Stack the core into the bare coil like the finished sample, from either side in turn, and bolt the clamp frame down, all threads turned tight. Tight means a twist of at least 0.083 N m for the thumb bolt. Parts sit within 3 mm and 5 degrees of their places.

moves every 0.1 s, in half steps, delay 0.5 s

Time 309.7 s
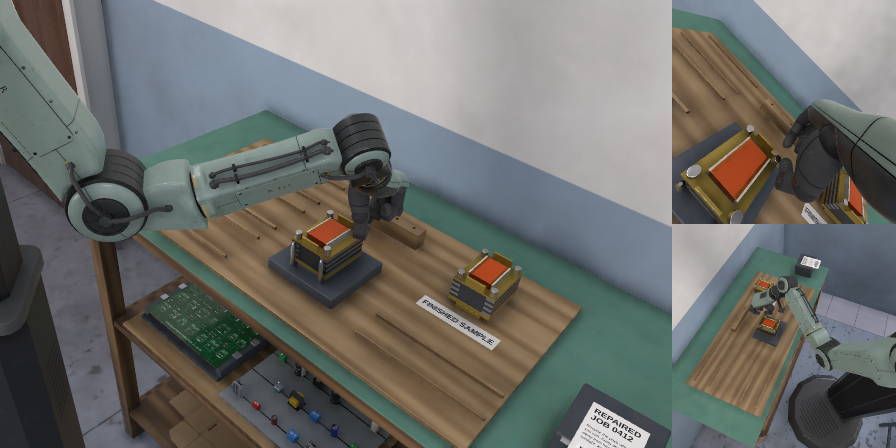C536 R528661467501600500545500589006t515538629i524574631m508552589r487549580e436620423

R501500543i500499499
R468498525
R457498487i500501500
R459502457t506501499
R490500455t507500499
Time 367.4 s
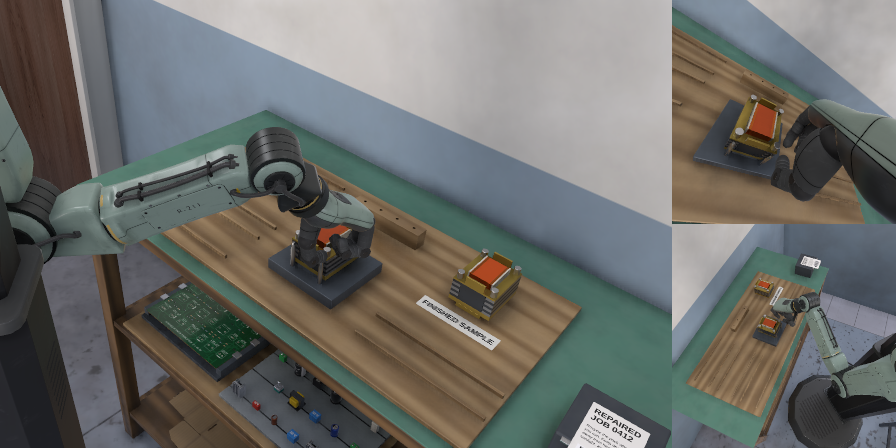C536 R515661447500600500583500555006t523538629i524575631m508552589r487549580e411628417

R509502464t501499500i500496499
R508506477i500493498
Ri500497499
Ri500499500
hold
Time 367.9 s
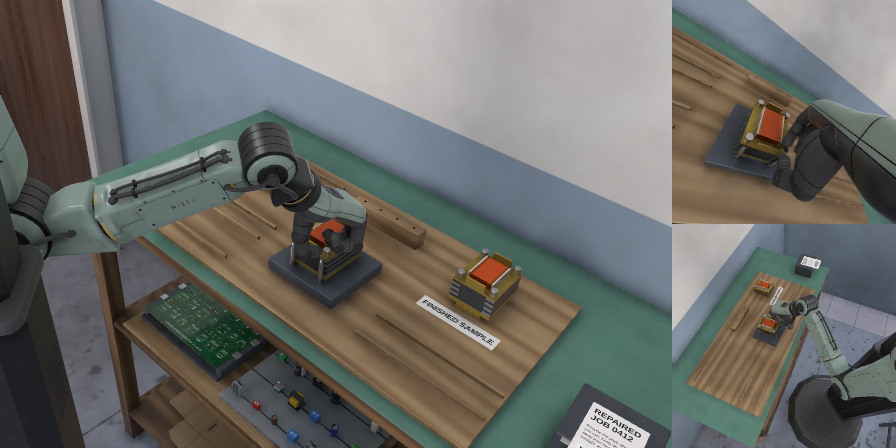C536 R510661448500600500583499555008t522539629i523578632m508552589r487549580e406629416

Ri500501500
R505500503
R528500517
R542500532
R519498540
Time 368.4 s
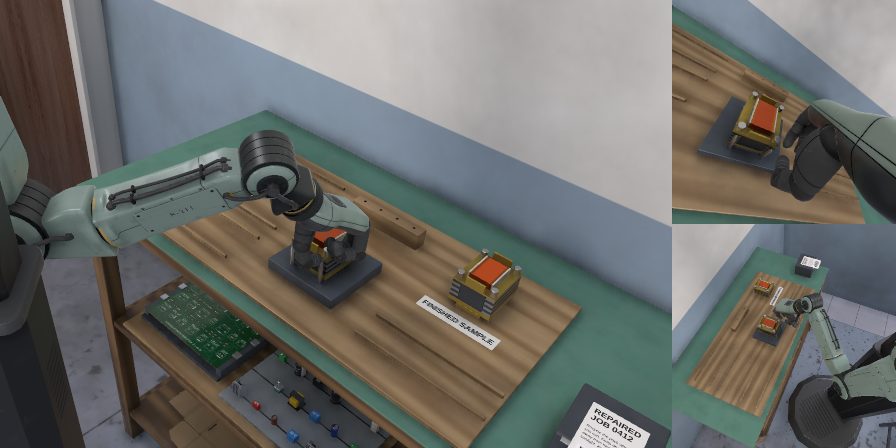C536 R511661444500600500583500555007t523538629i524574631m508552589r487549580e407629416

R487498537
R458500507t501501500
R443500480t506501500
R464500468
R507500467
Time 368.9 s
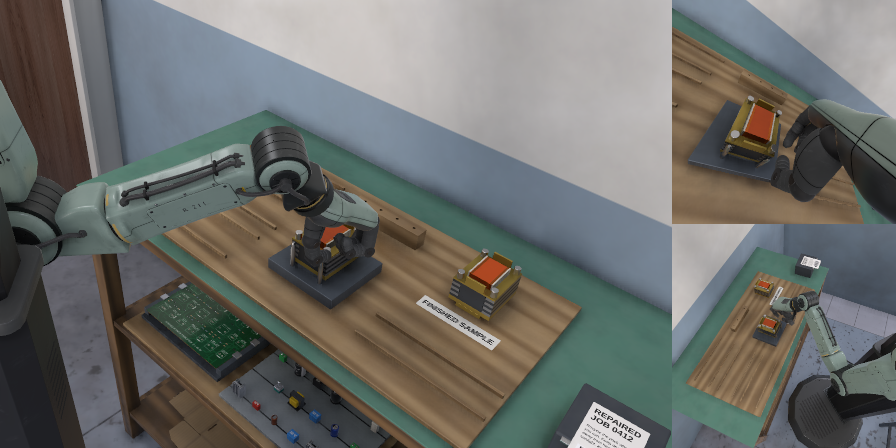C536 R515661446500600500583500555007t523538629i524575631m508552589r487549580e412628417

R536506488i501493498
R549502520i501494498
R523498537i500499499
R485498537i500501500
R455500508
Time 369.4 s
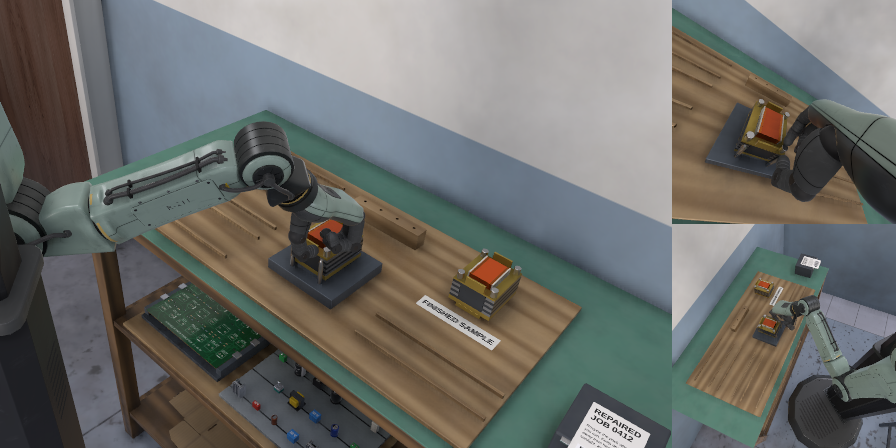C536 R510660448501600500583499555009t522538628i523580632m508552589r487549580e405629416

R443500480
R464500466t509496501
R507498465i500499500
R536504488t500500501i500494498
R549504520t499500500i500494498
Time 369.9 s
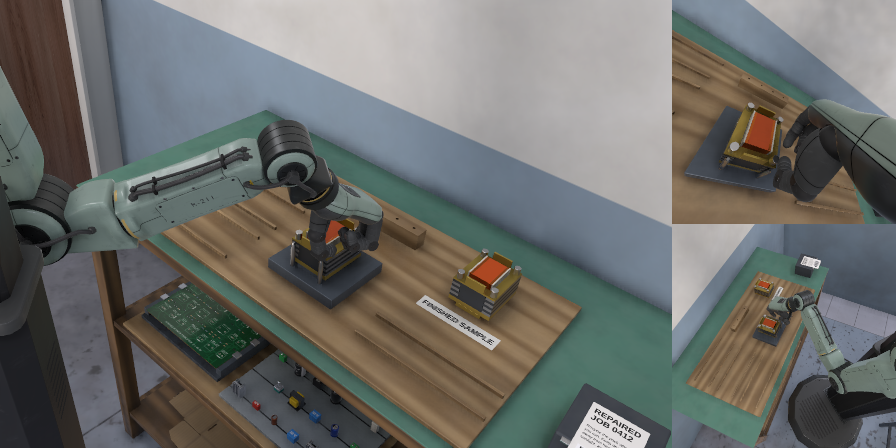C536 R516661451500600499584500555006t517538628i524574630m508552589r487549580e412628417

R523500537i500499500
R485498537
R455498508
R443500480
R464500466t510496502
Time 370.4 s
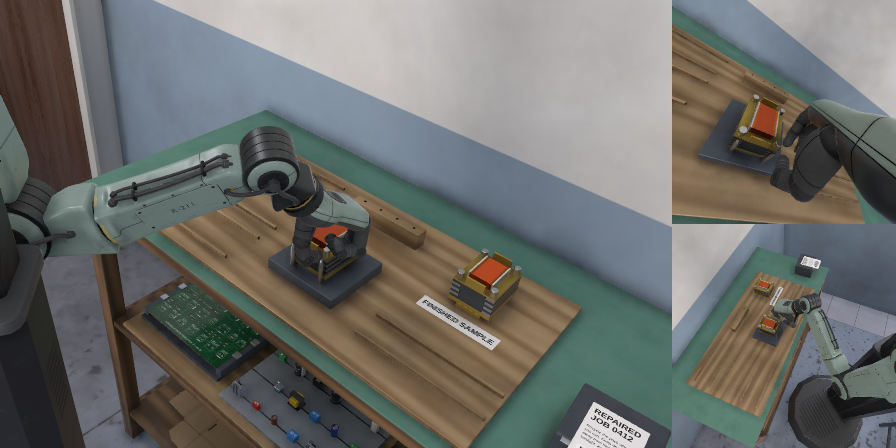C536 R513661446500600500583500555007t523538629i524576631m508552589r487549580e409628416

R507498465t503499501
R536504488t500500501i501494498
R549502520t499500500i501495498
R523500537i500499500
R483500538
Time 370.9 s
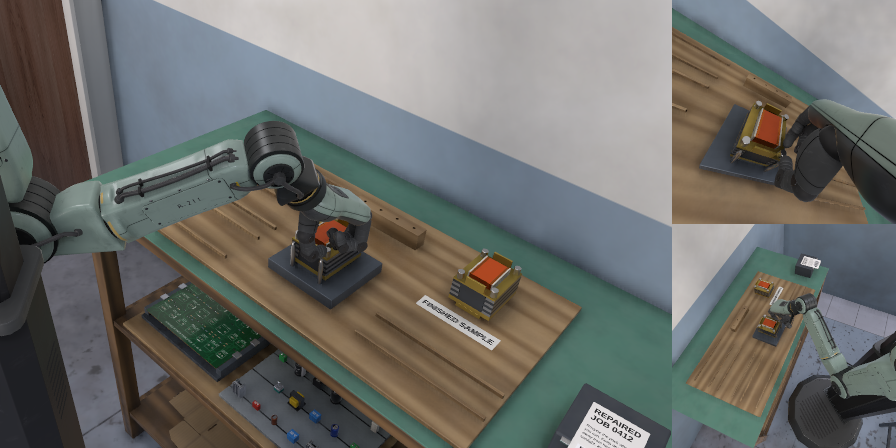C536 R510661449500600500583500555006t520539628i524575631m508552589r487549580e406629416

R455498508
R443500480t506500500
R464500466t507497501
R507498465t502499500
R536506488
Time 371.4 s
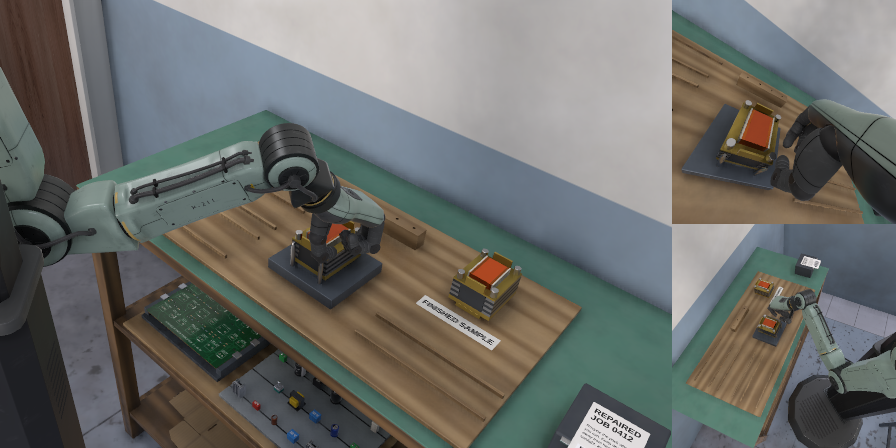C536 R517661449500600500583500555007t523538629i524574630m508552589r487549580e413628417

R549504520i501495498
R523498537i500499499
R483498536
R454498506i500501500
R443500480
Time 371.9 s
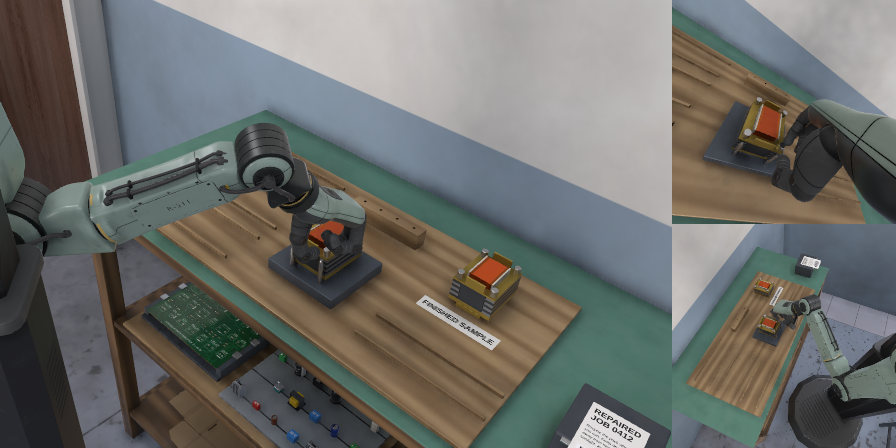C536 R510660447501600500583499555009t522538628i523580633m508552589r487549580e407629416

R462500467t509496502
R507498465
R538506487t500500501i500493498
R549504520t499500500
R523498537i500499500
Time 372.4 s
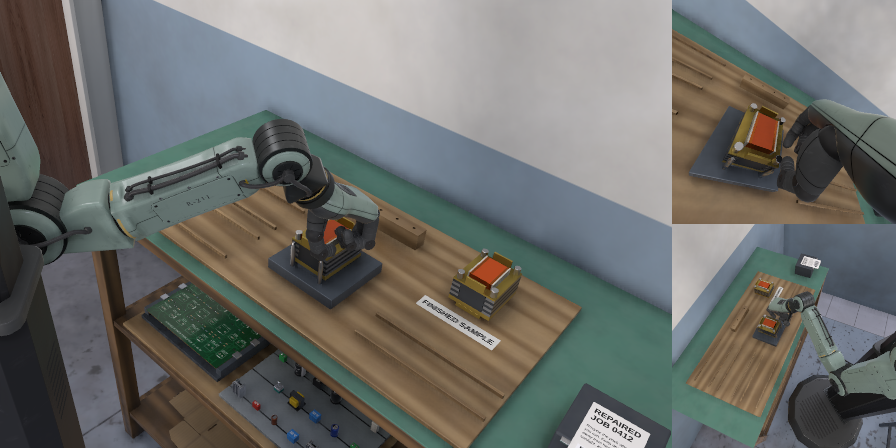C536 R514661450500600500584500555002t515542627i524574630m508552589r487549580e409628417

R485498537
R455498508
R443500480
R464500466t507496501
R507498465t503499500
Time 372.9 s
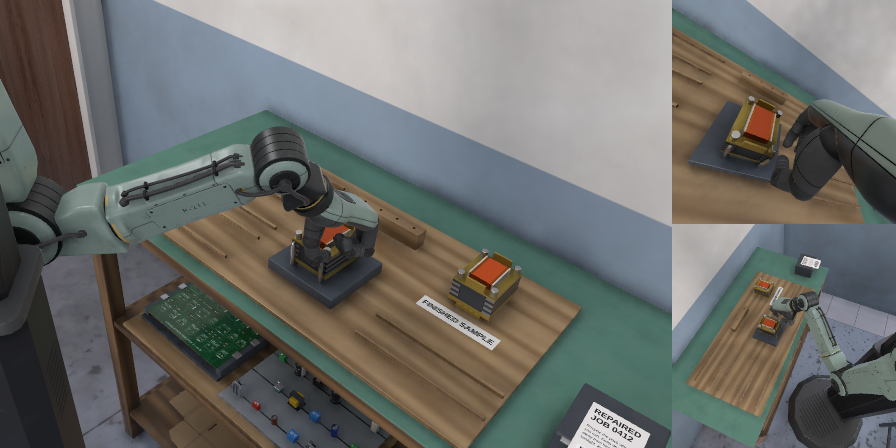C536 R516661448500600500583500555007t523538629i524574630m508552589r487549580e412628417

R536506488t501500500i501494498
R549504520
R523498537
R483498538i500501500
R455498508i500501500
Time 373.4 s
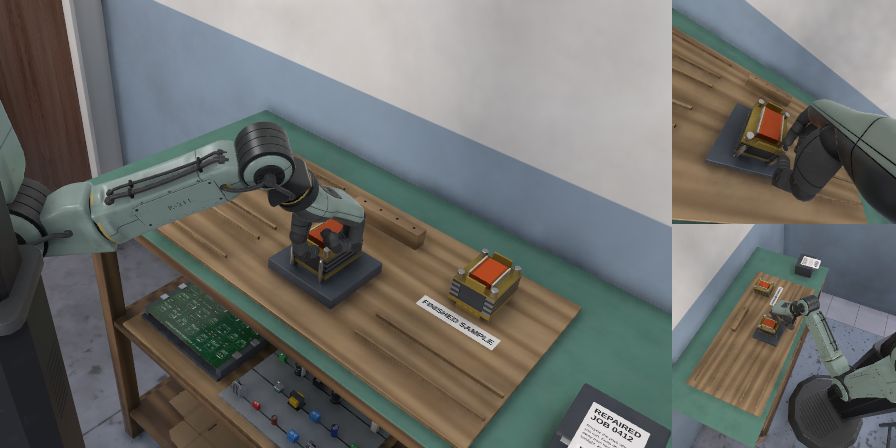C536 R510660448501600500583499555009t522538629i523580632m508552589r487549580e406629416

R443500480
R464500466t507496501
R505498465t503498500
R536504488t500499500i500494498
R549504520i500494498
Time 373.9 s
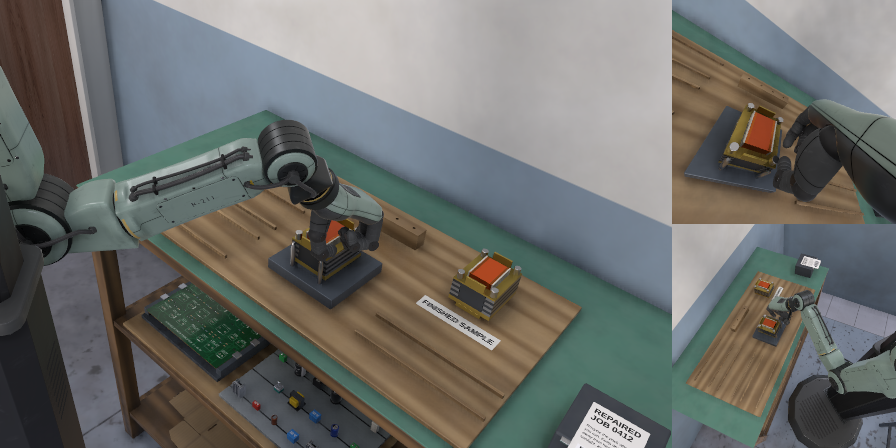C536 R516661451500600499584500555006t517538628i524574630m508552589r487549580e412628417

R525500537i500498500
R485498537i500500501
R455498508i500501500
R443500480t506501500
R464500466t510497502
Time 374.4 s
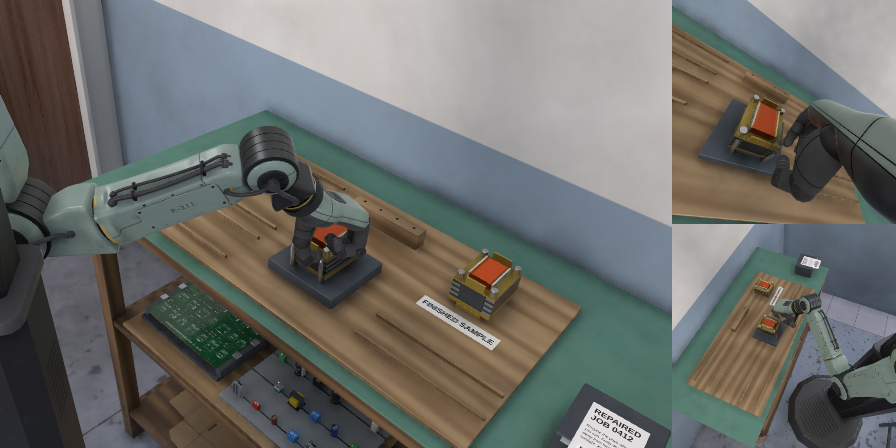C536 R513661446500600500583500555007t523538628i524576631m508552589r487549580e409628416

R504498464t503499501
R519504486t500499500i500494498
R518504514t499500500i501493498
R511500518i500498500
hold
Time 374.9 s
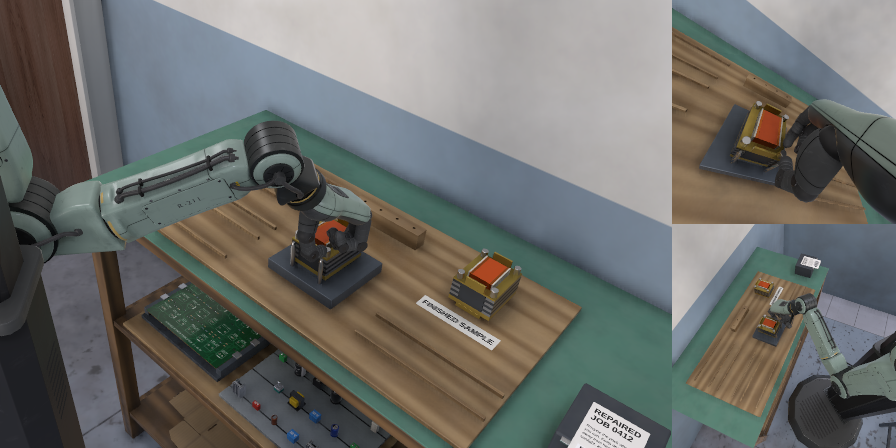C536 R510661449500600500583500555006t520539628i524575631m508552589r487549580e406629416

Ri500501501
Ri500501500
hold
hold
R496506507500484500500
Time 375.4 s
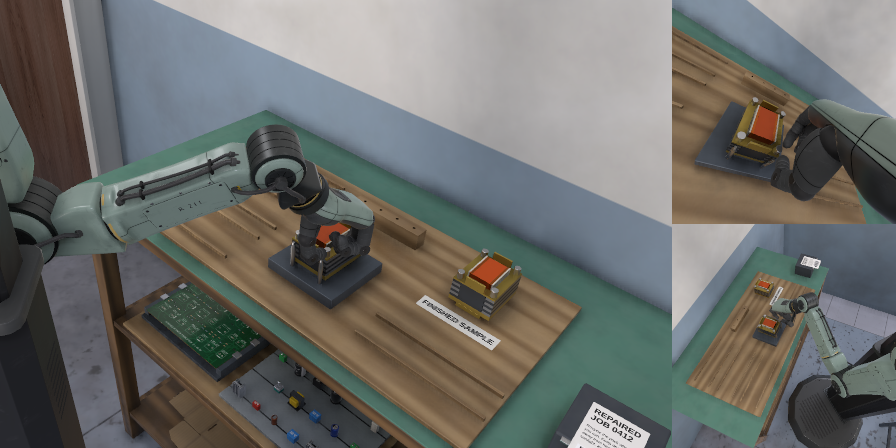C536 R513661448500600500583500555006t522538629i524574630m508552589r487549580e409628417

R492510515500468500500
R494506510500476500500
hold
hold
hold
